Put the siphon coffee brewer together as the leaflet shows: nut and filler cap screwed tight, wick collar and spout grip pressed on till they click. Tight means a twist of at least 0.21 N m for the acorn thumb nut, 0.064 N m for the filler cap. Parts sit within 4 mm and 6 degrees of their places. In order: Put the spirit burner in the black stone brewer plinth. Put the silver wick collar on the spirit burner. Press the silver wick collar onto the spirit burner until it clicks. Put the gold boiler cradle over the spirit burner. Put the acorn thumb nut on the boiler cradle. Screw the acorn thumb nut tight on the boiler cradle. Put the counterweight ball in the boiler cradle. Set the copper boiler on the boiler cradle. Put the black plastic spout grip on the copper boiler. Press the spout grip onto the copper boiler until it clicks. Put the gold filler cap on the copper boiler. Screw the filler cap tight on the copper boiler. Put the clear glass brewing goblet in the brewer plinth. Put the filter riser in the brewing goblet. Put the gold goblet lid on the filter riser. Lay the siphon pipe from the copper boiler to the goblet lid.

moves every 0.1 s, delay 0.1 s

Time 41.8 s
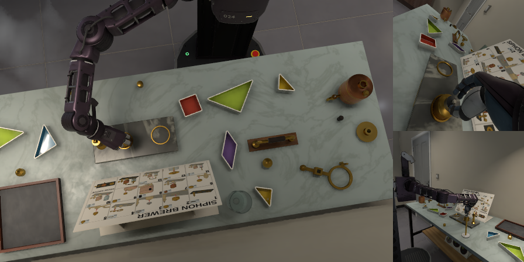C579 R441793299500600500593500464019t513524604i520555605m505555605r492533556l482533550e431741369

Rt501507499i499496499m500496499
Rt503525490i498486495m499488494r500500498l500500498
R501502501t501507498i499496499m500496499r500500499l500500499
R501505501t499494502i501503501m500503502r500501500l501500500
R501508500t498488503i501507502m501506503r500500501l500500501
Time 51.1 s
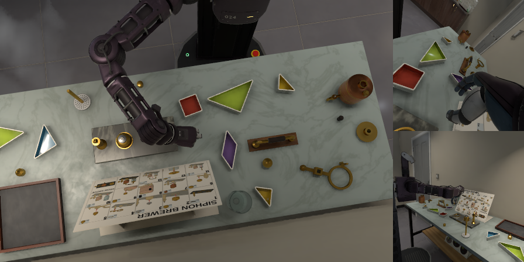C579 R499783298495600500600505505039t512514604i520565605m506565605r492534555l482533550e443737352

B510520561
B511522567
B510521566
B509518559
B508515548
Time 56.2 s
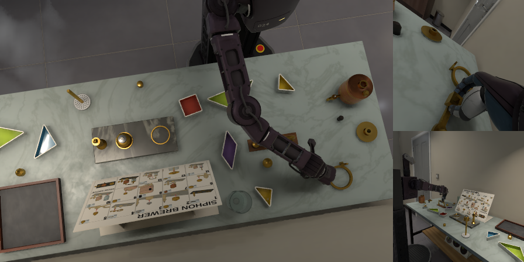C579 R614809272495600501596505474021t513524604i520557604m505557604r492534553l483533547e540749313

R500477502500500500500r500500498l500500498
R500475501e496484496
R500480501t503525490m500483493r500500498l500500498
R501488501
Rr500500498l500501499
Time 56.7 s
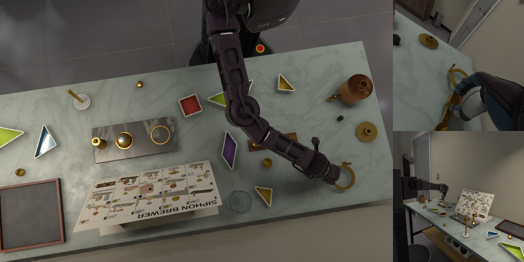C579 R614800272495600501597506474020t512525604i521558605m505558605r492534550l482533545e538743311

hold
R500498501500500499500
Rt503526489r499501499l500501499
hold
R498496503500499499500
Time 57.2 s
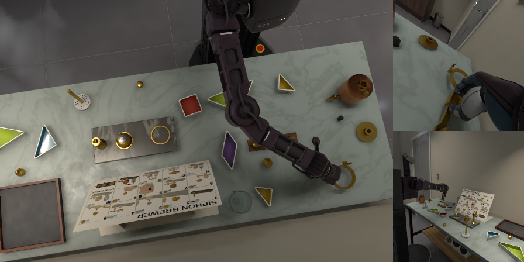C579 R614799272495600502597505474020t513525604i521557605m505557606r492535548l482535543e538743311

R494491504500496499500
R487484506500493498500r500501499
R480478507500490497500
R474473509500487497500
R472471510500485497500
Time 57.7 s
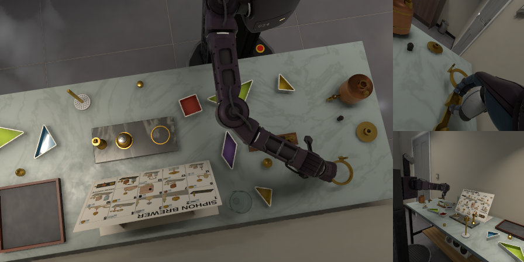C579 R607793274498600501599503486020t513525604i521557605m505557606r491536547l482535543e531741309

R471470511501485497500
R471469511501485497500
R471470511501485497500e475490500
R471471511502485497500e477490501
R473473511502486497500e479491502
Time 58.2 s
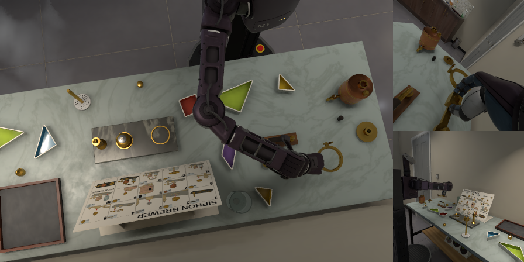C579 R592778279502600502599498512020t513525604i521557605m505557606r491536547l482535543e515737309

R476476509502487497500
R481481508501489498500
R486488506501492499500
R492493504501496499500e494494501
Re498497500
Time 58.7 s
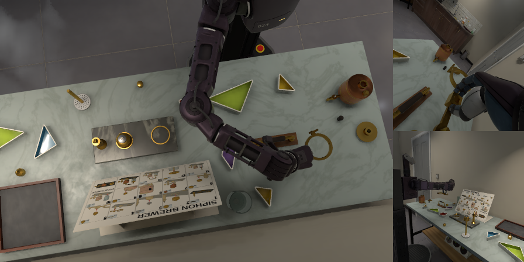C579 R582769282505600504595494531020t513525604i521557605m505557606r491536547l482535543e506734310

Rt503525490m499483492
hold
hold
B499498500
B498494499
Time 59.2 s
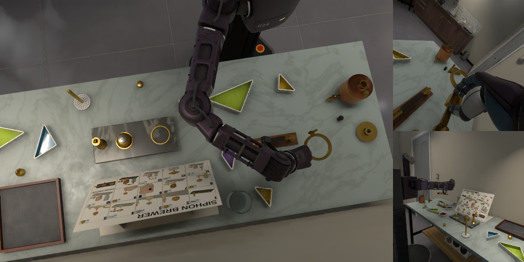C579 R581769282505600505595494531020t513525604i521557605m504557606r491536547l482535543e506733310

B495487498
B492480496
B490473495
B488467494
B485460493
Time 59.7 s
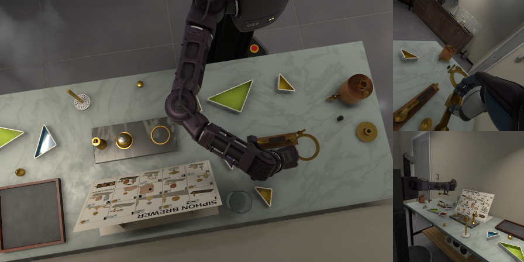C579 R570769283505600505595494530020t513525604i521557605m504557606r491536547l482535543e496733311

B483455492
B481451491
B479446490
Rt502525490i497485495m501483491 B478442489
B477439489
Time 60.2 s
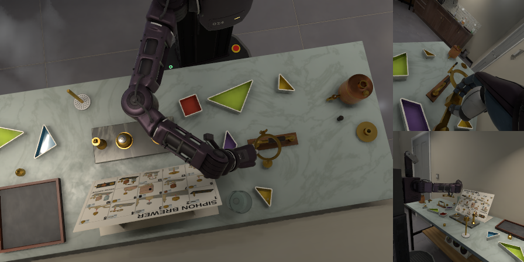C579 R537769283505600505596494527020t513525604i521557605m504557605r491536547l482535543e467733314

B476437489
B475435488
B475434488
B475434488
B475435488
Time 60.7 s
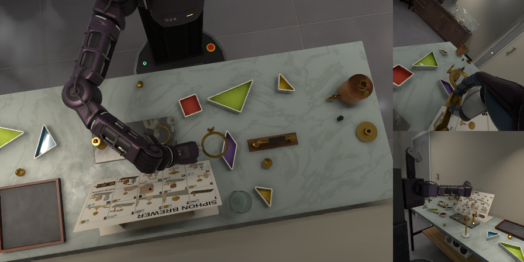C579 R495769286506600504597493523020t512524604i519557605m507557605r491536547l482535543e426733320

B475435488
B476437488
B478441489
B479445490
B480448491
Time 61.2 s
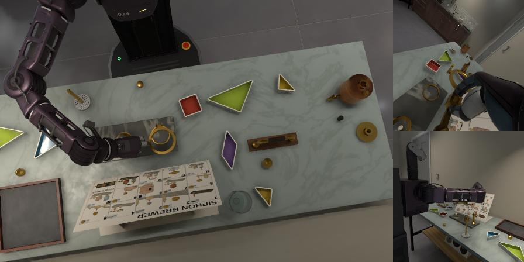C579 R454769290506600504598493518020t512524604i519557605m507557605r491536547l482535543e387733327

B482454492
B484459492
B487464493
Ri499486496 B489470495
B492477496
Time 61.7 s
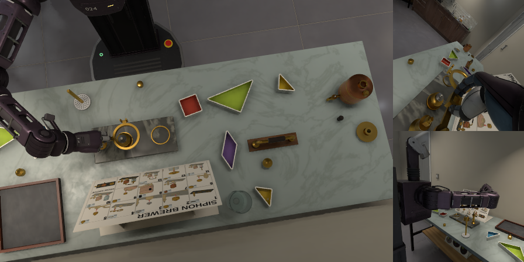C579 R427769294506600504599493516020t512524604i519557605m507557605r491536547l482535543e359733333

B494484497
B497491498
hold
hold
hold
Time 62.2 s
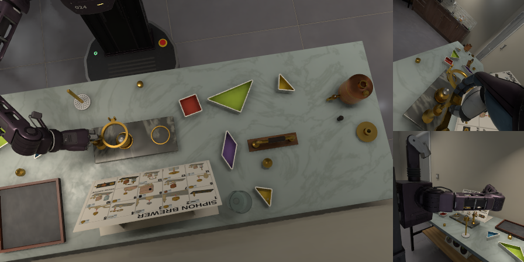C579 R420769295506600504599494515020t512524604i520557605m507557605r491536547l482535543e350733335

hold
hold
R500504502
R501509503
R501511503500499500500
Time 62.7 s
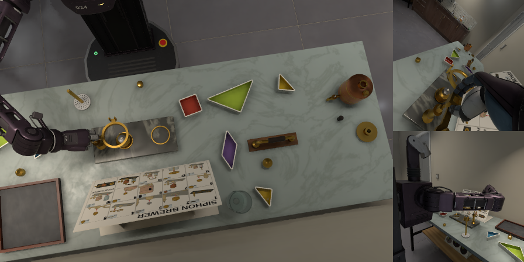C579 R420770295506600504599493515020t512524604i520557605m507557605r491536547l482535543e350734335

R501509503
R501505502
hold
hold
hold
R502500501503502499500
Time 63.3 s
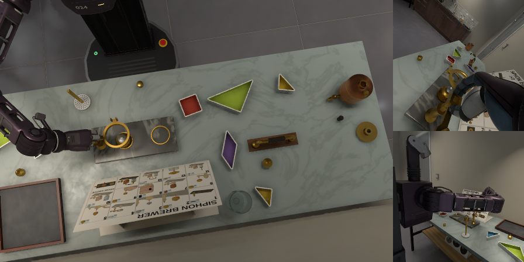C579 R420774296506600504599494516020t512524604i520557605m507557605r491536547l482535543e350736336

R502503501506503499500t504526490i499487496m498482491
R502508501506502500500
R501513501
R501514501
R501513501
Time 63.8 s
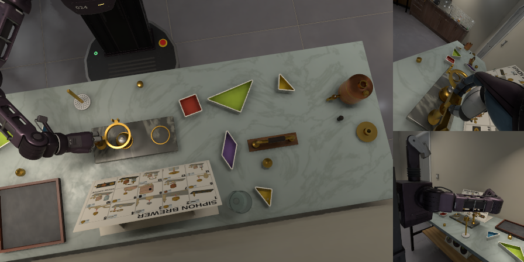C579 R420778296506599511599493512020t513524604i521556605m507556605r491536547l482535543e352739335

R501511501
R501510502
R501507502
R500505503
hold
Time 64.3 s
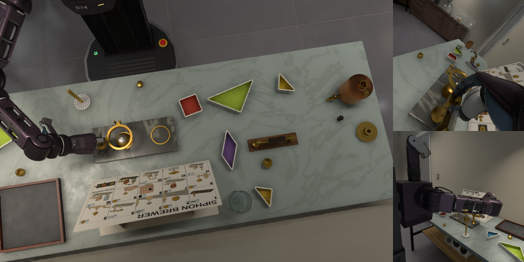C579 R421784296506599510599493512020t513524604i521556605m507556605r491536547l482535543e352742335

hold
hold
R501500502t502514496i499494498m498491496
Rt501500500i500499500m500499500
Rt500498500i500502500m500502500
Rt500496500i500504500m501504500
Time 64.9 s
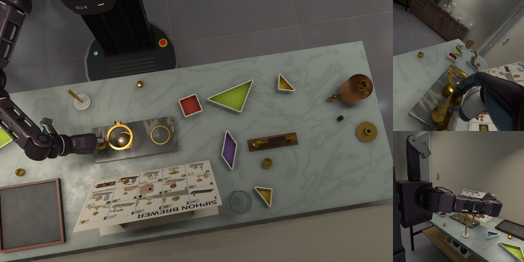C579 R421785296506599510599493512023t512522604i521557605m507557605r491536547l482535543e352742336

Rt500491500i500509500m500509500r500500501l500500501
Rt501490500r500499505l501498502
Rt501490500i499504500m499504500r500499504l500498504
Rt501492500m499500500l500499503
R500500501m499499500r500498503l500500502
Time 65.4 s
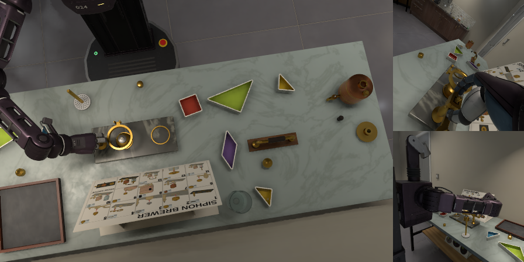C579 R421785296506599510599492512040t513514604i520565605m506566605r492535551l482533546e352743336

Rl500500503
Rt500497501r500499503
Rt500498501
Rt500499501l500500501
R500496501r500501501
R500487501t500499500l501500501
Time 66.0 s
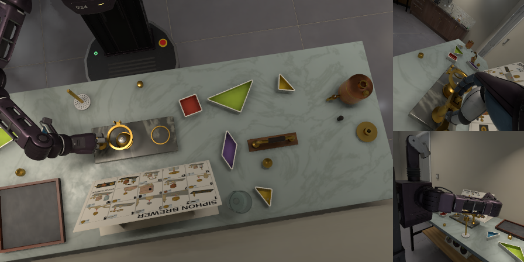C579 R421785296506599510599493512042t513511605i520565605m506565605r492533554l482533549e352742336

R498479500499501500500t500501500e495487500
R495475499499503500500t500502500e492483501
R486480496499506500500t500503500e487487504
R474489492499511501500e480495509
R465497489499514501500e475497512
